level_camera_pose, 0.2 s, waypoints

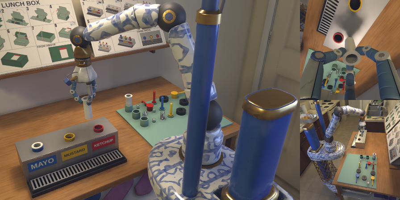R -238 553 1018, 0 100 0, -53 0 85, 24, tips 0 -17 146, 19 11 146, -18 11 146. Base. Camera 790, 1 47 88, 100 -2 0
R441638505500600500447500585024t500500500i500500500m500500500 B500500500

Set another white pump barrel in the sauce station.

R432637494499600500447500585010t500509496i485493493m514494493
